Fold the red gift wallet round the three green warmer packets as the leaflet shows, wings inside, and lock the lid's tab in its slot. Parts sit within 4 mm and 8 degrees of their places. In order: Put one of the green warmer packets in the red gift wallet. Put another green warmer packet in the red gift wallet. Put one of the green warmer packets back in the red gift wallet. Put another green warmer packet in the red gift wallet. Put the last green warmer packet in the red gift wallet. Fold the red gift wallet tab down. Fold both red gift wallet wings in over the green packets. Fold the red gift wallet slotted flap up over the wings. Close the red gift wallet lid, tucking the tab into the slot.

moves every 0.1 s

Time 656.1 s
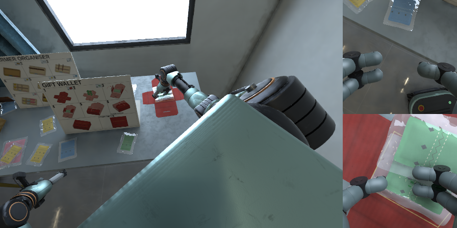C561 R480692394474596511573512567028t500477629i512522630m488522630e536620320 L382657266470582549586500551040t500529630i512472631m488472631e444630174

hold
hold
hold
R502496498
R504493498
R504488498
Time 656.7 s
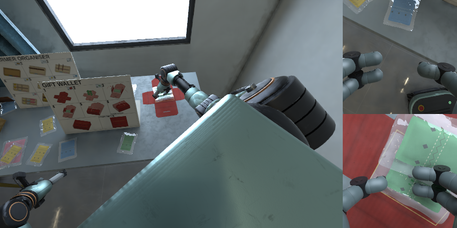C561 R481691393474596511572511569028t500477629i512522630m488522630e538620320 L382657266470582549586500551040t500529630i512472631m488472631e445630174

R502485498
R501489498
hold
hold
R500498500
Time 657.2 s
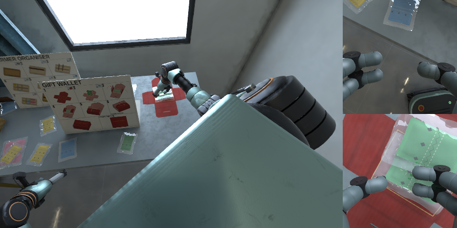C561 R481687393474596511572511569028t500477629i512522630m488522630e539620320 L382657266470582549586500551040t500529630i512472631m488472631e445630175

R500498501t500495500i500505500m500505500
R500498507503503500500t500494500i500506500m500506500
R499499514506505499500
R498499523509508499500
R497498530512511498500
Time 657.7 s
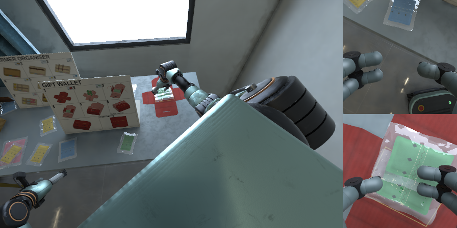C561 R481687401477595522578504563039t500471629i512528631m488528630e537620321 L382657266470582549586500551040t500529630i512472631m488472631e444630175

R497498534514512498500
R497499535515512498500
R497501533513511498500
R496503530511509498500
R495508523
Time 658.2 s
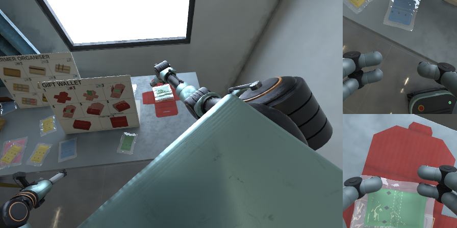C561 R479688419486588546588490546040t500471629i512528631m488528630e527615325 L382657266470582549586500551040t500529630i512472631m488472631e445630174

R497512514503502500500
R499512506
R500510501
R501506497500500500500
R503504493499501499500
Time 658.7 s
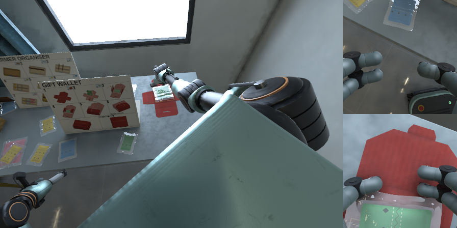C561 R478694421487588546588489546040t500471629i512528631m488528630e520610330 L383657266470582549586500551040t500529630i512472631m488472631e445630174

R504501491499502499500
R504499491499502500500
R504499490499502500500
R505499490499502500500
R504499490499502500500
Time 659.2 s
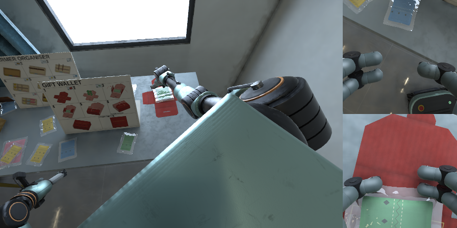C561 R480694417489589545590490543040t500471629i512528631m488528630e524614326 L382657266470582549586500551040t500529630i512472631m488472631e445630174

R504499491499502500500
hold
hold
hold
R501499499
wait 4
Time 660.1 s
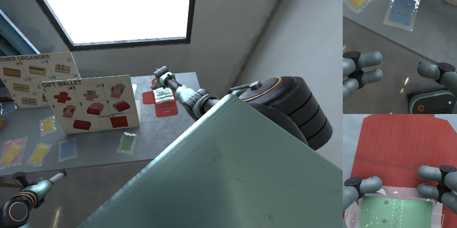C561 R481694415489589545591490541040t500471629i512528631m488528630e525616324 L382657266470582549586500551040t500529630i512472631m488472631e445630174

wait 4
R499498506
R499496512501501500500
R499495515505502502500
R501495514509504503500
R502494515512505504500
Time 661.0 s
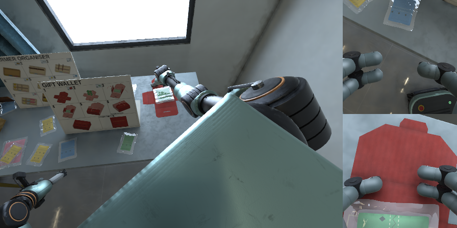C561 R481693421489586550592490538040t500471629i512528631m488528630e523613326 L383657266470582549586500551040t500529630i512472631m488472631e445630174

R502494515513505506500
R502499509512504509500
R502504503511502512500
R501505499510501513500
R502504498509500512500
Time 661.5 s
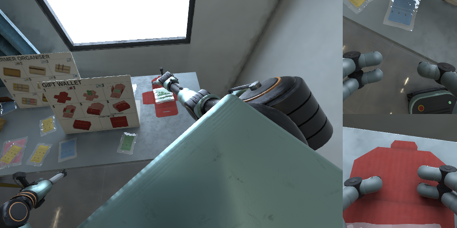C561 R481693426479571567595499531040t500471629i512528631m488528630e527617323 L382657266470582549586500551040t500529630i512472631m488472631e445630174

R501505498507500509500m500500501
R501507498504500507500m500500502
hold
hold
Rm500501504
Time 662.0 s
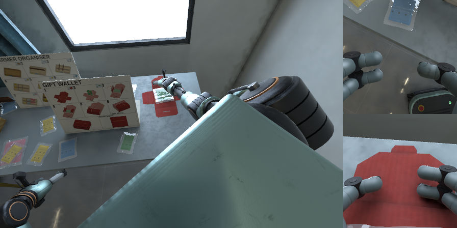C560 R481693427473563572595505531040t500471629i512528631m488527628e529618323 L382657267470582549586500551040t500529630i512472631m488472631e444630176

hold
Rm500501505
R500507497m500502505
R501507494498500499500m500502505
R503508490497499497500m500502505
R506508485495499495500
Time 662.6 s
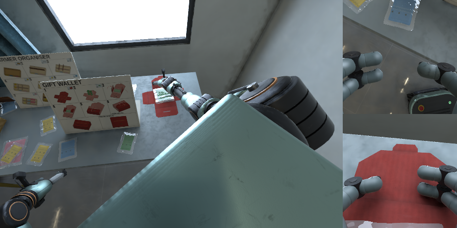C560 R481692425474565571595503532040t500471629i512528631m488528632e530619321 L382657266470582549586500551040t500529630i512472631m488472631e444630175

R510508479492498493500
R512508473491498490500
R513507471490497489500m500503502
R513506470490497490500
R514505471491497491500
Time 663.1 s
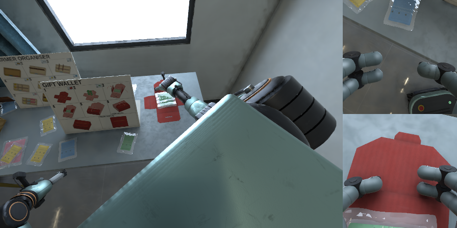C560 R486693413483578560592491537040t500471629i512528631m488528632e537624314 L382657266470582549586500551040t500529630i512472631m488472631e445630175

R513504471494498493500
R513504470496498495500m500502501
R513503470497497497500m500501500
R514503471498497499500
R514503471499497500500m500500499
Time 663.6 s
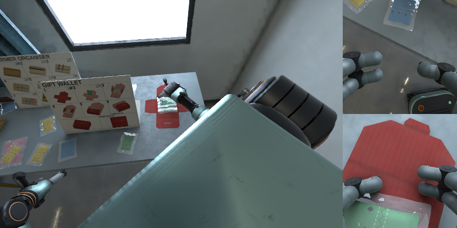C560 R492694399485581556590487542041t500471629i512528631m488530632e546628305 L382657266470582549586500551040t500529630i512472631m488472631e444630175

R513502471499497500500
R513502470499497500500m500499499
R513501471499497500500
R513501471499497500500
R513501472499497500500m500499499
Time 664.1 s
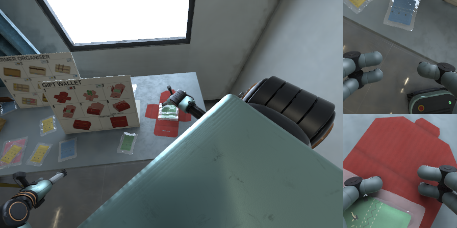C560 R498694384482582555587488547040t500471629i512528631m488529631e559629295 L382657266470582549586500551040t500529630i512472631m488472631e444630175

R512501472500497500500
R511501474500497499500t500500501
R509501479499497499500
R507501484
R505501491500499500500t500499501
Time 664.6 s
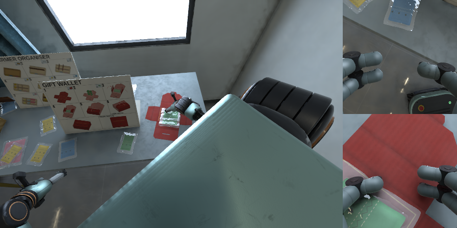C560 R502694374480582554585488551039t500472629i512528631m488528630e567628287 L382657266470582549586500551040t500529630i512472631m488472631e444630175

hold
Rt500498501
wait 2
Rt500498501
hold
R500498500
R499495502t500494501i500504500m500503500
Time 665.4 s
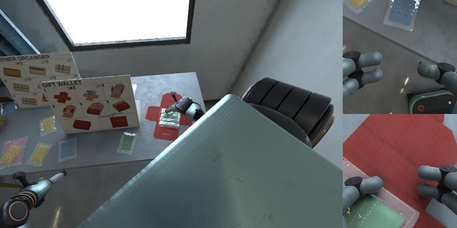C560 R503693374480582554585488551040t500471630i512528631m488528630e568627287 L382657266470582549586500551040t500529630i512472631m488472631e444630175

R498490503500499499500t500488507i500512511m500512511
R498486501t500483514i500520516m500520517
R499483499499498499500t500478514i500525514m500525514
R500482497498497498500t500475509i500522507m500521507
R500486494497495497500t500473504i500526502m500526502
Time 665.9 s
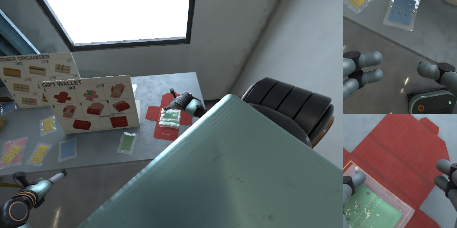C560 R502686374479583551583487554098t500442646i512557647m488557647e570626289 L382657266470582549586500551040t500529630i512472631m488472631e444630175

R499493492496492496500t500480500i500519500
R498497492495490495500
R498498492495490494500t500496499m500503499
R498498491495490495500
R498498490494490495500
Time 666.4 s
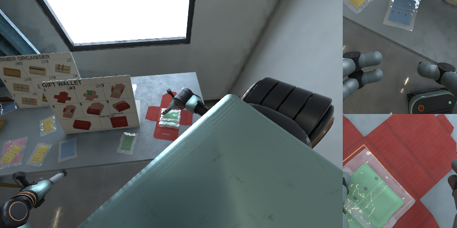C560 R501685370479589540571485569126t500425645i512573647m488573647e570626291 L382657266470582549586500551040t500529630i512472631m488472631e444630175

R499498491494490495500
R498498491494490494500
R498498491495490494500
R498498491495490495500
R498498491494490495500
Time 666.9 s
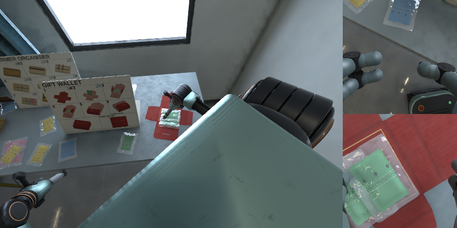C560 R500685365482594528556486582126t500425645i512573647m488573646e568626294 L382657266470582549586500551040t500529630i512472631m488472631e444630175

R498498491494490494500
R498499491495490494500
R498498491495490495500
R498498491494490495500
R498498491494490494500
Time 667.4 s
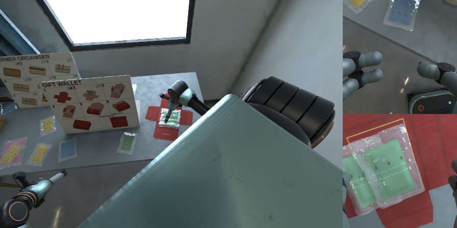C560 R499684360488598516539490592126t500425645i512573647m488573646e563627296 L382657266470582549586500551040t500529630i512472631m488472631e444630175

R498499491495490494500
R498499491495490495500
R498498492495490495500
R498498492495491495500
R498498492495492495500
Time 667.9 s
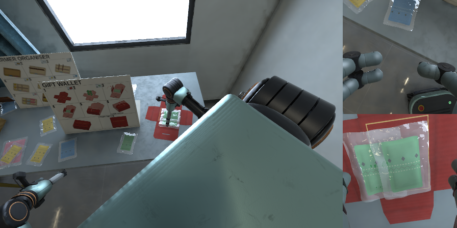C560 R498684356496600505521496598126t500425645i512573647m488573646e557629296 L382657266470582549586500551040t500529630i512472631m488472631e444630175

R499499493496493496500
R499499495497494497500
R499499496498496498500
R500499497498498499500
R500499498499499499500
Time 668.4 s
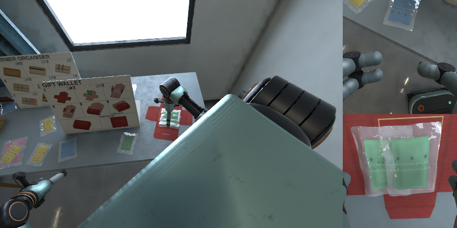C560 R497684354500600500513500599126t500425645i512573647m488573646e553629297 L382657266470582549586500551040t500529630i512472631m488472631e444630175

hold
hold
R501506499
R501514499500501501500
R501517499
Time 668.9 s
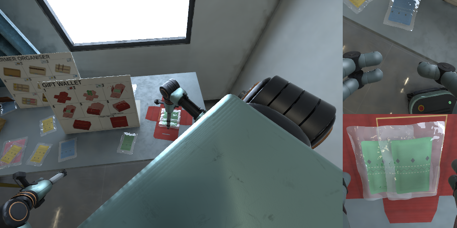C560 R497688354500600500514500599126t500425645i512573647m488573646e552630296 L382657266470582549586500551040t500529630i512472631m488472631e444630175

R501515499500501500500t500505500i500496500m500495500
R501509500i500495500
Rt500505500i500495500m500495500
R501499501t500504500i500496500m500495500
R501499501t500504500i500495500m500495500
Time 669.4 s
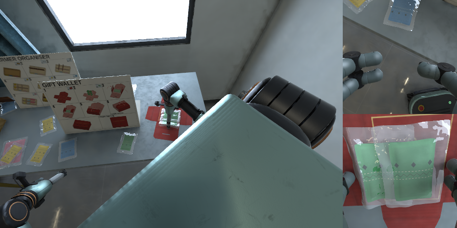C560 R497691354500600500514500599118t500432646i512567647m488566647e551630296 L382657266470582549586500551040t500529630i512472631m488472631e444630175

R501499502
Rt500501500i500501500m500499500
R501499501t500506502i500495501m500494501
Rt500502500i500499500m500499500
Rt500506501i500494501m500495501
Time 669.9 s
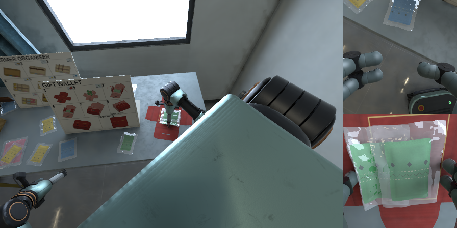C560 R498691355500600500514500599108t500436646i512562647m488562647e551630296 L382657266470582549586500551040t500529630i512472631m488472631e444630175

R500499500t500499499i500501499m500502500
hold
Rt500497499
hold
Ri500501500
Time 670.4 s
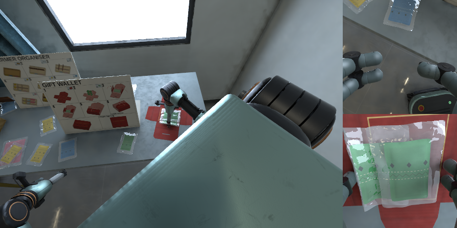C560 R498691355500600500514500599111t500435645i512563646m488563647e551630296 L382657266470582549586500551040t500529630i512472631m488472631e444630175

Rt500494500i500507500m500507499
R500499498t500493500i500508500m500508499
Rm500507500
R501499498m500503500
R501500498
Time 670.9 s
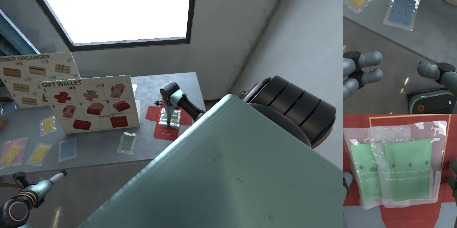C560 R498691355500600500514500599126t500428645i512571646m488571647e551630296 L382657266470582549586500551040t500529630i512472631m488472631e444630175

R500500498
R500496498
R501486498
R501478499
R500476499
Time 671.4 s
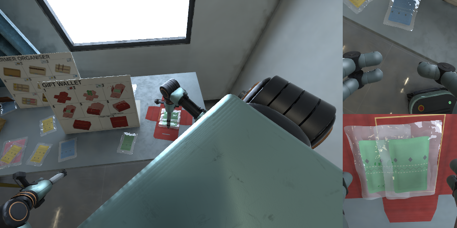C560 R497685354500600500514500599126t500428645i512571646m488571647e552630296 L382657266470582549586500551040t500529630i512472631m488472631e444630175

R500480499
hold
R501496500
hold
hold
hold
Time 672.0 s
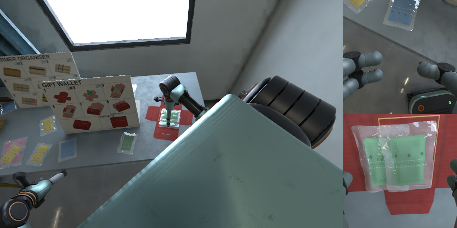C560 R497681354500600500514500599126t500428645i512571646m488571647e553629298 L382657266470582549586500551040t500529630i512472631m488472631e444630175

R500501499t500503500i500497500m500497500
R500502499t500512500i500489500m500489500
R500502499t500512500i500488500m500488500
R501502500501500500500t500510500i500488500m500489500
R501502500t500506500i500488500m500489500
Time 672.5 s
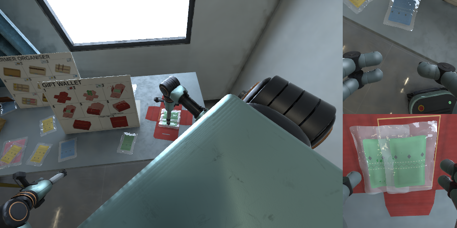C560 R497683354500600501514499599100t500440646i512558647m488558647e553629297 L382657266470582549586500551040t500529630i512472631m488472631e444630175

R501502499t500505500i500488500m500488500
R500502499t500505500i500489500m500489500
R500503499t500506500i500495500m500496500
R500502499t500508500i500497500m500496500
R501502499t500502500m500499500
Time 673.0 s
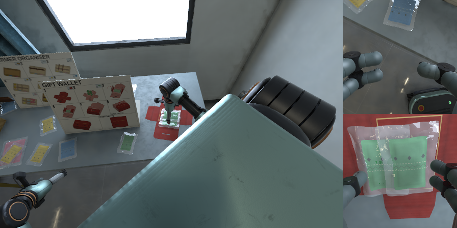C560 R497684354500600501514499599081t500449646i512547647m488547647e552630297 L382657266470582549586500551040t500529630i512472631m488472631e444630175

R501502499t500504501i500493500m500492500
R501502499t500501500i500499500m500499500
R500502499t500503500i500498500m500498500
R500502499t500513499i500493500m500492500
R500502499t500502500i500502500m500502500
